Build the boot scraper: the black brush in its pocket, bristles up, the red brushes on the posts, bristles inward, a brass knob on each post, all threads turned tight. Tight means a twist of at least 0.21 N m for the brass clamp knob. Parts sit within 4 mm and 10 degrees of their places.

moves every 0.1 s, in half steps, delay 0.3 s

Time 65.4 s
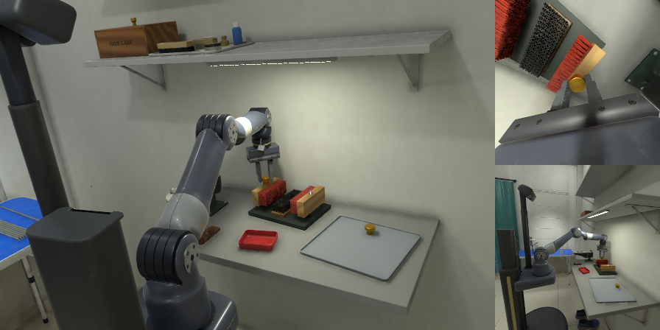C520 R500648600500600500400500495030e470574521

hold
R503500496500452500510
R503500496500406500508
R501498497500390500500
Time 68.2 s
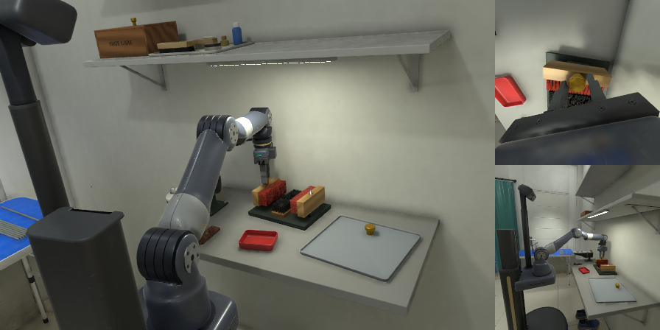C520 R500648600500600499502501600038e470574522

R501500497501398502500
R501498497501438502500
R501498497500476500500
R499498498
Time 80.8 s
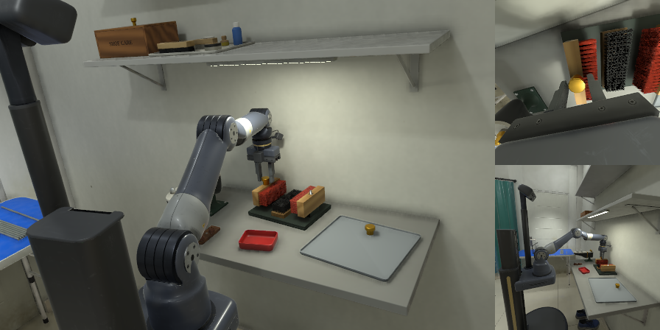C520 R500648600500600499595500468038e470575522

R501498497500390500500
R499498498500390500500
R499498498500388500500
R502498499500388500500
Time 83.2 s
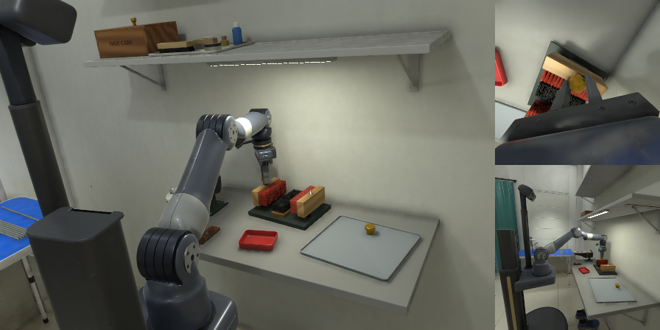C520 R500648600500600500508500600030e470574521

R501498497500468500500
hold
hold
hold
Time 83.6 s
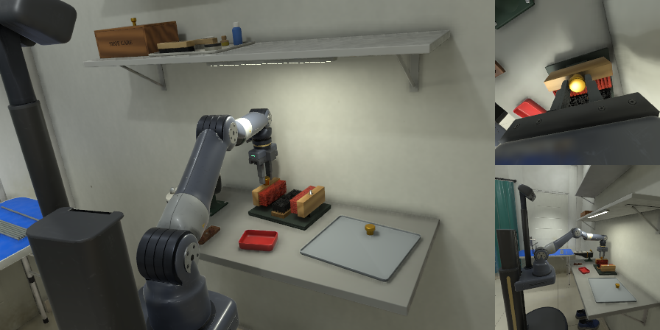C520 R500648600500600499570501571030e470575522

hold
R499498498502508499500
R499498498502516499500
R499498498502518499500
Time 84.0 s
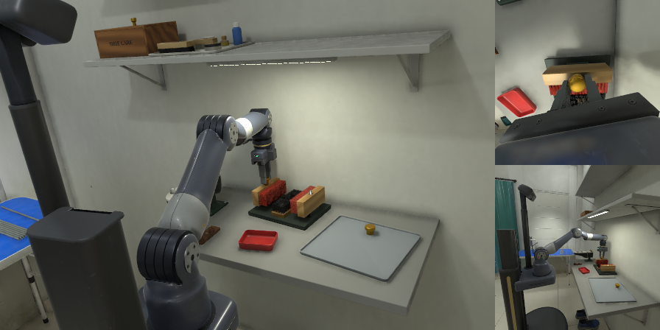C520 R500648600500600499543501590030e470575522

R499498498502518499500
R499498498502514499500
hold
hold
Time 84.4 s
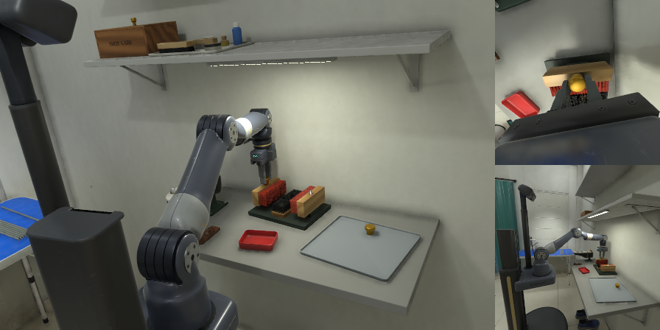C520 R500648600500600499551501586030e470574521

R500498500502506499500
R499498498500510500500
R499498498500512500500
R499498498500512500500
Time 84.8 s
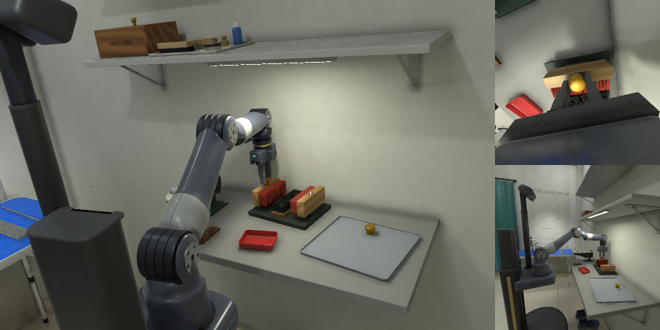C520 R500648600500600500554500584030e470574521

hold
hold
R500498500501504502521
hold
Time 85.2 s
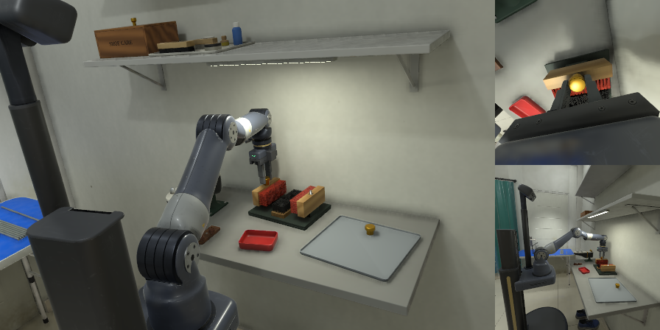C520 R500648600500600499559500581030e470574521

R499500498500504500500
hold
hold
hold
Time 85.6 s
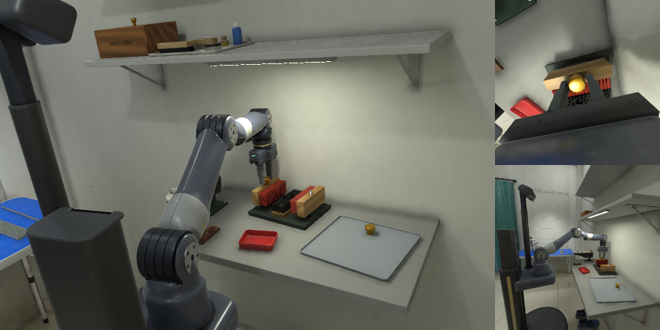C520 R500648600500600500560500580046e470574521

R504478495
R510462490
R533462468
R558474447500498500500
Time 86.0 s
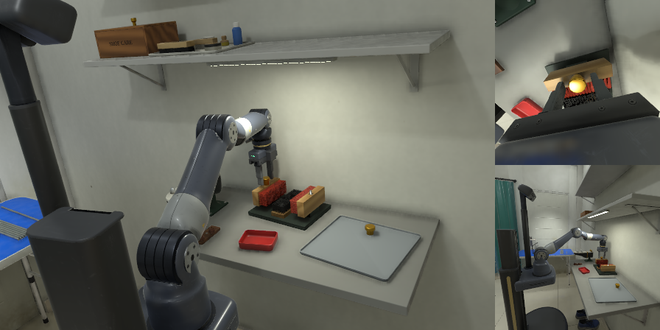C520 R500647600500600500561500579051e470574521

R574482436
R580490430500496500500
R579496428500494500500
R579500428500492500500
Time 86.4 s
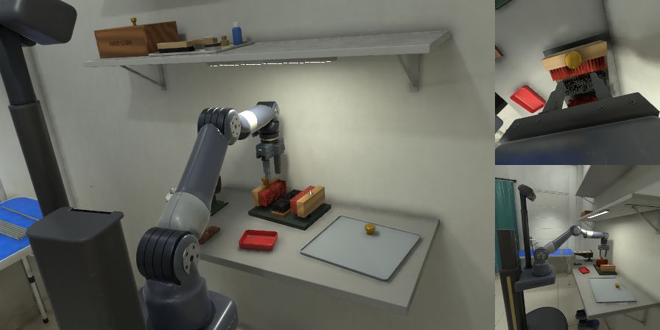C520 R511641590500600500560500580051e475567515

R577500429500494500500
R578502431500494500500
R580504430500494500500
R578506431499494498500
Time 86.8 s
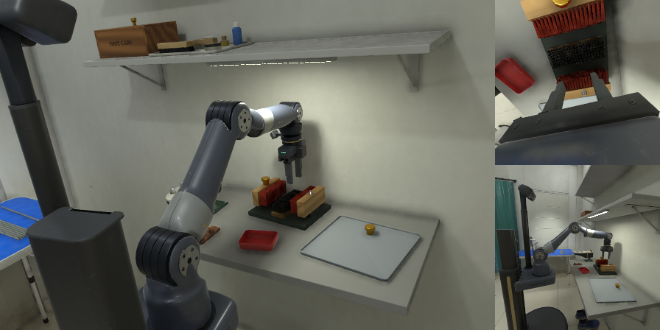C520 R528641575500600500556500583051e482562506

R579506428499494498500
R577508429500494500500
R577514429500494500500
R578516431502494499500
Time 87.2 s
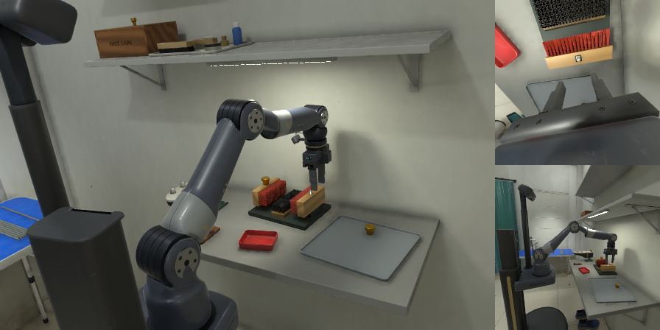C520 R546642560500600500552500585051e490562499

R577520432502494499500
R573526434499494498500
R567538440499494498500
R557546450
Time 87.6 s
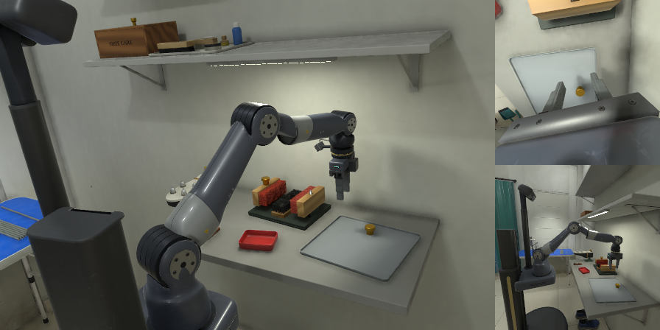C520 R563646545500600501548499588051e499565493

R535544469500498500500
R515536485
R503518494
hold
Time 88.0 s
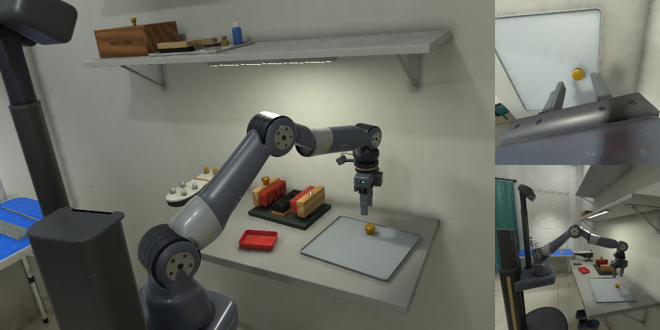C520 R575656534499600501545500589051e507571490

hold
hold
hold
hold
R497498502
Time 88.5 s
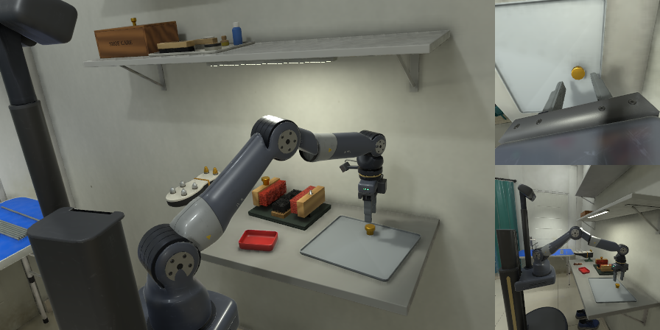C520 R576658533500600500545500589051e508572490

hold
hold
hold
R497512499
R497528499
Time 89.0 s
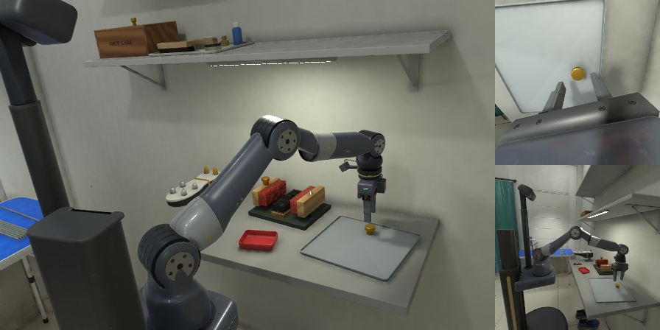C520 R576658534500600500545500589051e508572490

R497540499
R498544501
R498536501
R499522498
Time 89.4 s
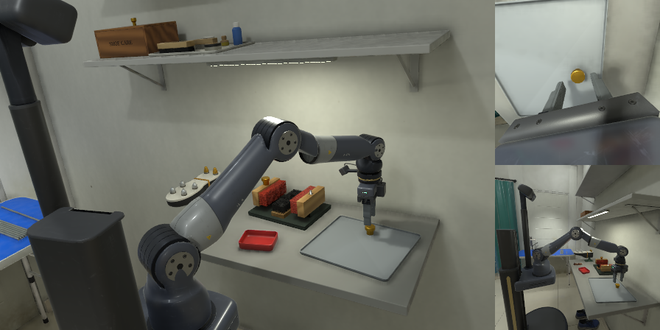C520 R576663534500600500545500589051e509574491

R499510498
R499502498
hold
hold
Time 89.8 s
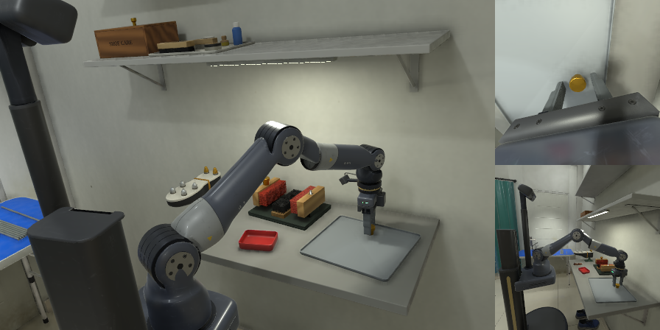C520 R575669534500600500545500589051e510577491

R499496498500500500460
R499498498500500500460
R499498498499500498460
R499498498499500498460
hold
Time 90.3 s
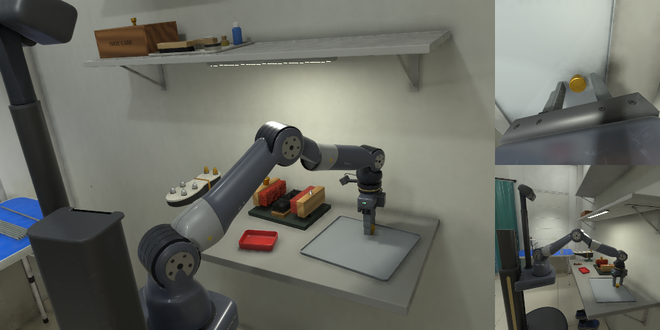C520 R575669534500600500545500589041e510577491

hold
R497494499
R497478499
R493456504500498500500
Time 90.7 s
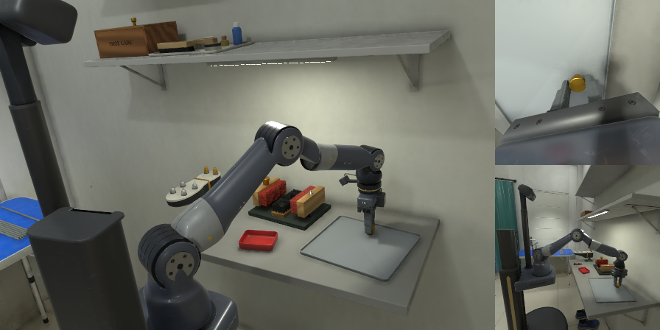C520 R576669534500600500545500589030e510577492

R475440521500486500500
R454430537500470500500
R437432551500452500500
R432442559501438502500
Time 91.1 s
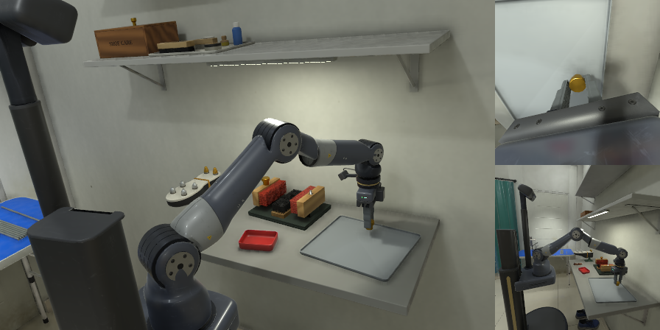C520 R573662536500600500541500591030e507573492

R428448563501430502500
R426450564500428500500
R423456563500430500500
R424460565501432502500
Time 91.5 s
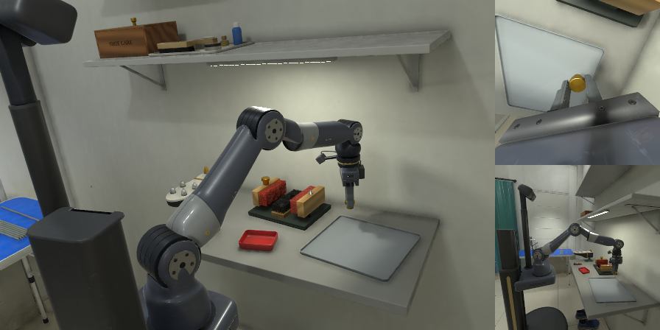C520 R559649549500600500498500600030e498565496

R426468564501438502500
R432482559500448500500
R450502542500468500500
R472516524500488500500
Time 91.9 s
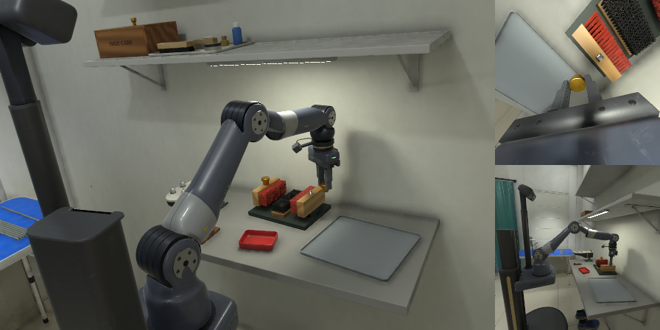C520 R543640564500600500449500586030e489562501

R490514508
R497504499503500501500
R499498498
R499498498500500500500
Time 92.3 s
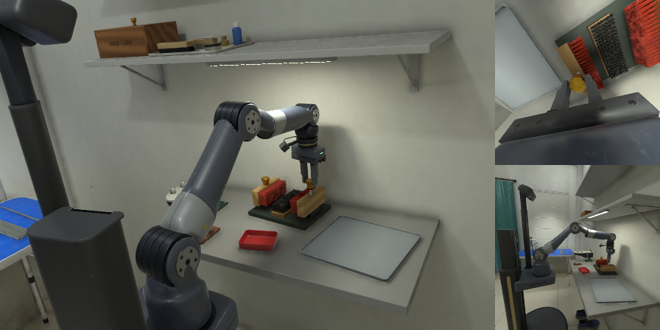C520 R536642570500600499437500578030e486563505

hold
R501502497
R501506497
R500508500
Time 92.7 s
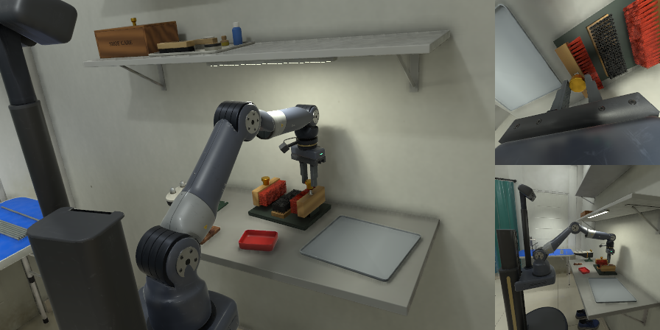C520 R536643570500600500437500578030e486563504

R500508500
R499506498
R501506497
R499506498
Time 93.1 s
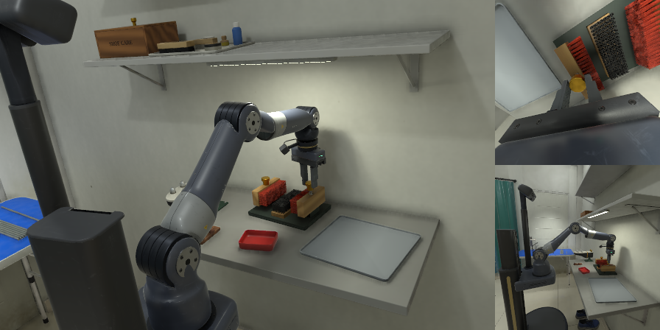C520 R536644571500600500437500578030e486564505

R499508498
R499508498
R497506499
R499498498
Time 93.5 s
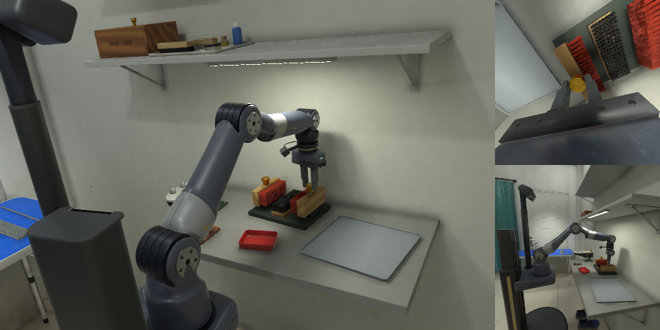C520 R536646570500600500437500578030e486564505

hold
hold
hold
hold
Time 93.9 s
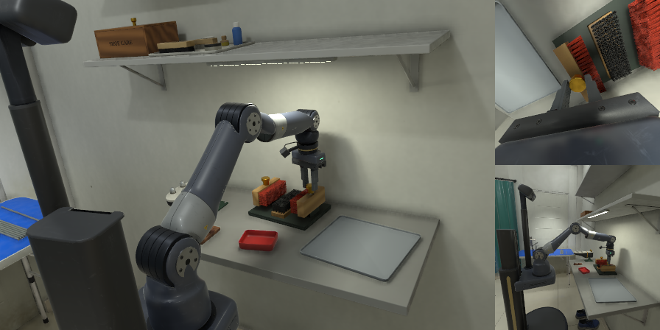C520 R536646570500600500437500578030e486564505

hold
R498498501500546500500
R498498501500592500500
R498500501500610500500
R498500501500610500500
R498500501500612500500
R498500501500610500500
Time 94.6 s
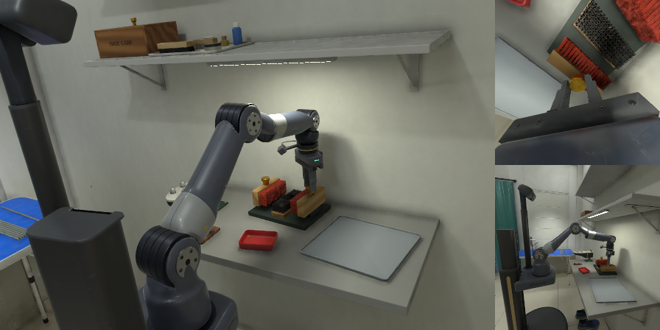C520 R536646570500600500486500599030e486565505

R498500501500610500500
R498500501500612500500
R500500500500610500500
R500500500500610500500
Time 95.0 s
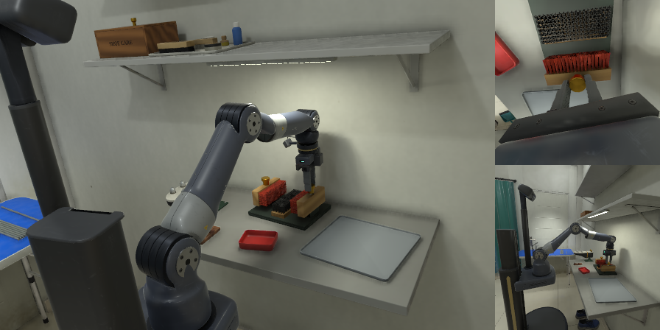C520 R536646571500600500564500577030e486565505

R500500500500612500500
R500500500500610500500
R500500500500612500500
R500500500500612500500
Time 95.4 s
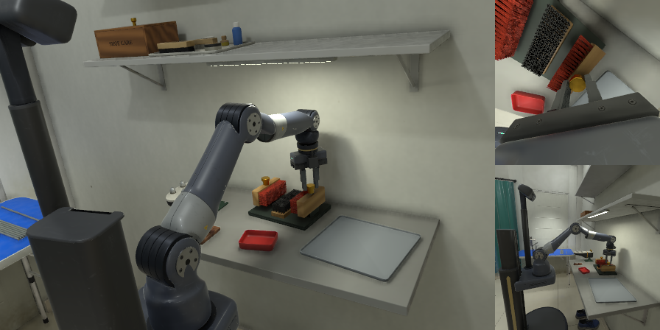C520 R536646571500600500600500505030e486565505

R500500500500610500500
R500500500500612500500
R500500500500612500500
R499500498500612500500
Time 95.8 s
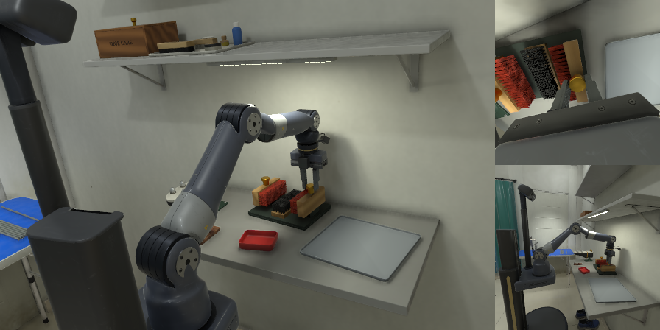C520 R536646571500600500571500429030e486565505

R499500498500610500500
R499500498500610500500
R499500498500610500500
R499500498500610500500
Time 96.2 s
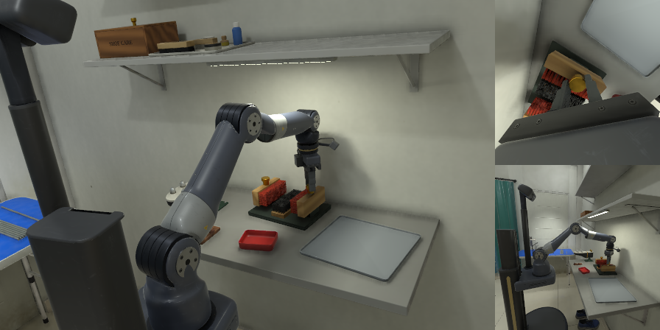C520 R536646570500600500494500400030e486565505

R497500499500610500500
R497500499500610500500
R497500499500610500500
R497500499500610500500
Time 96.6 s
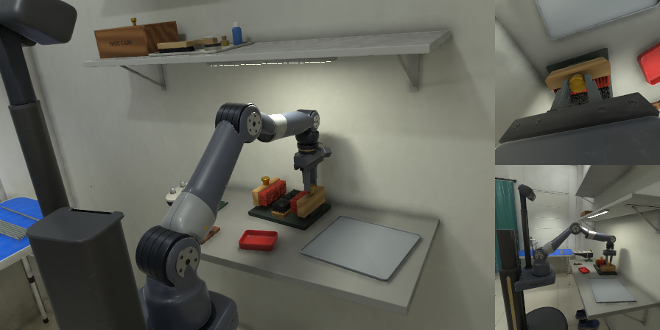C520 R536647570500600500423500437030e486565505

R497500499500610500500
R497500499500604500500
R497500499500564500500
R497500499500522500500
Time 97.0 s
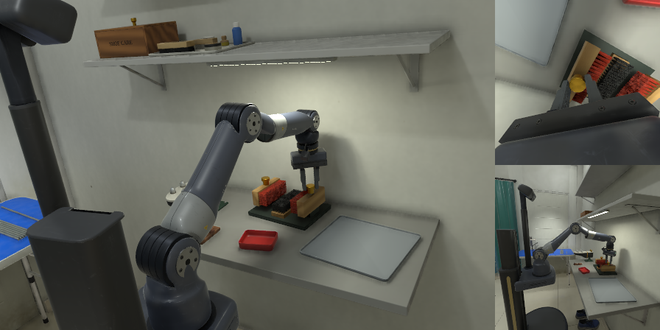C520 R536647570500600500401500515030e486565505

hold
hold
R498500501500452500510
R498500501501406502508
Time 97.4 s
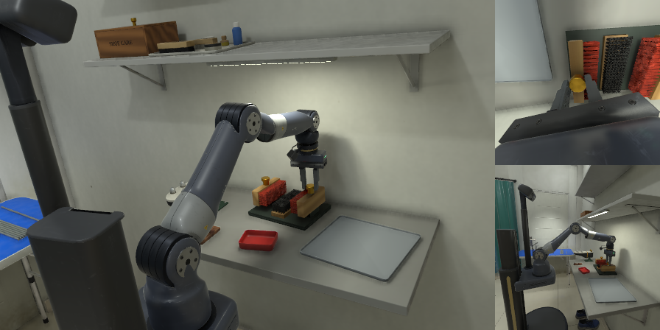C520 R536647570500600500410500543030e486564505

R500500500500390500500
R501498497500388500500
R499498498500388500500
R499498498500390500500
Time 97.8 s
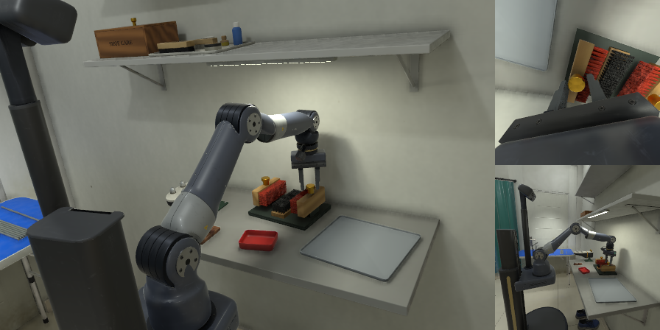C520 R536647571500600500401500489038e486565506

R499498498500390500500
R499498498500388500500
R501498497500388500500
R501498497501390502500
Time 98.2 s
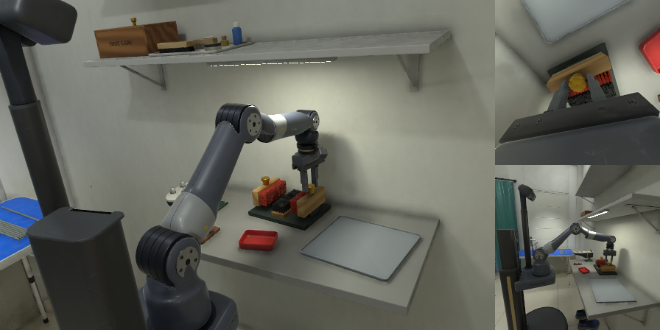C520 R536647571500600499442500419038e486565506

R499498498501390502500
R499498498500390500500
R499498498500388500500
R499498498500390500500
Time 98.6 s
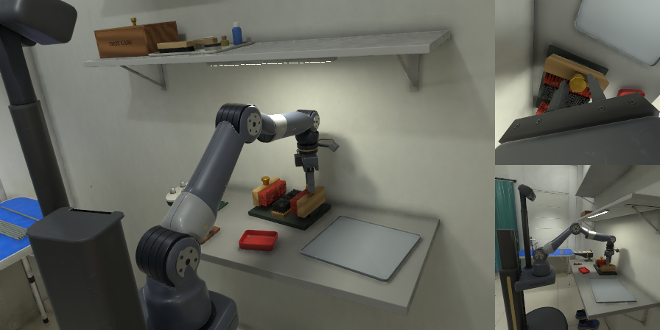C520 R536647571500600500521500402038e486565506

R499498498500388500500
R498498497500390500500
R499500498500390500500
R499500498500390500500
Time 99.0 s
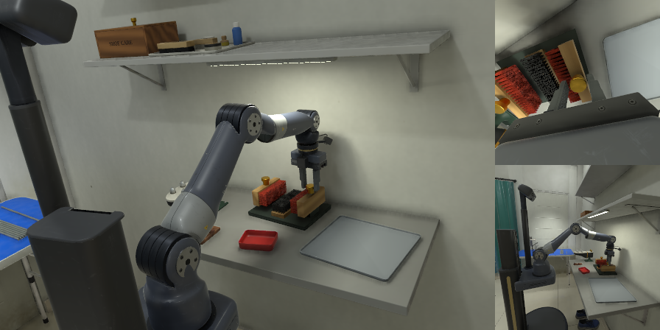C520 R536647571500600499587500451038e486565506

R499498498500390500500
R499498498500390500500
R501498497500390500500
R501498497500388500500
